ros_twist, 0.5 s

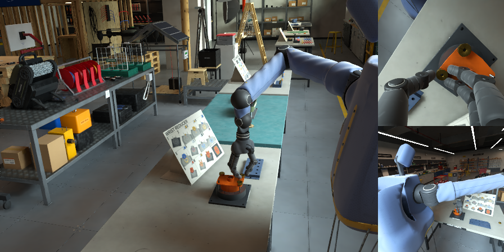R 539 -330 102, 1 0 -100, 79 61 0, 21, tips 0 -23 175, 15 23 178, -15 18 177. Base. Camera 282 1134 871, 31 -89 -33, -95 -31 -5

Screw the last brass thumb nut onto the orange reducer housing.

twist: {linear: {x: 0.000, y: -0.002, z: 0.040}, angular: {x: 0.00, y: 0.00, z: 0.00}}
gripper: {position: 0.026}
thumb: {thumb_x: 0.000, thumb_y: -0.006, thumb_z: 0.002}
index: {index_x: 0.000, index_y: 0.006, index_z: 0.000}
middle: {middle_x: 0.000, middle_y: 0.015, middle_z: 0.002}
cmd_vel: {linear: {x: 0.000, y: 0.000}, angular: {z: 0.000}}
